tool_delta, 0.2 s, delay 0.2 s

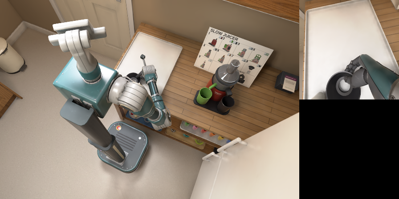R -78 1306 726, -69 72 6, 65 59 47, 6, tips 16 35 125, 23 56 126, 6 56 125, -10 40 66, -22 39 60. Base. Camera 2151, 0 92 39, 100 0 0

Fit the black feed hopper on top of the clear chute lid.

R500500500500500500494t500506500i500495500m500496500r500500500l501500500 B500500500
